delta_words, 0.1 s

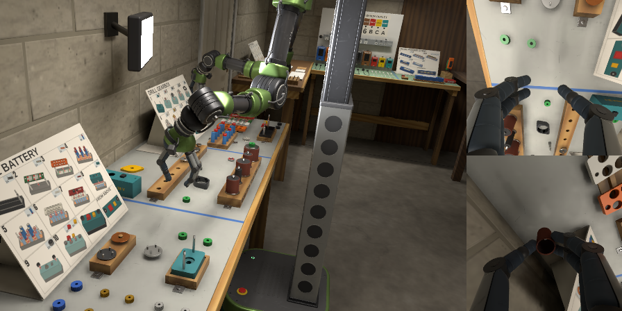R -154 511 2094, -9 99 5, 75 11 -65, 20, tips 0 -19 145, 12 19 147, -12 19 146. L -117 498 1070, 0 100 0, -97 0 25, 43, tips 0 30 145, 12 -29 146, -12 -29 147. Base. Camera 648, 3 36 93, 100 -8 0

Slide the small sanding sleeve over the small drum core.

R right 64 up 25 near 21 tipaway 2 ccw 1 tipleft 3 close 14t500512495i500489497m500490497 L right 0 open 1i500500500m500501500 B500500500
